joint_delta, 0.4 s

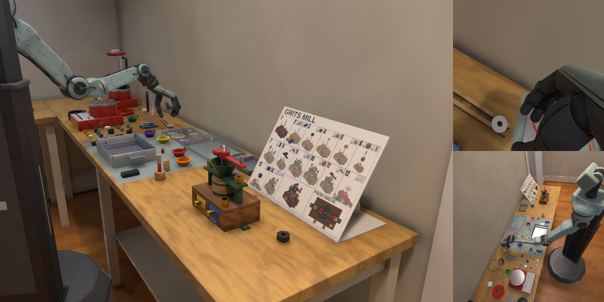R joints 52 33 70 -15 -69 24, 500 -578 862, 0 0 -100, 27 -96 0, 41, tips 19 26 149, 31 86 150, 8 86 150, -13 48 80. Torso joints 661. Base. Camera -1454 -614 1327, 94 -13 -33, -14 -99 0

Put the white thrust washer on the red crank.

R495504491497504506501t500500500i500500500m500500500r500500500 B500500500
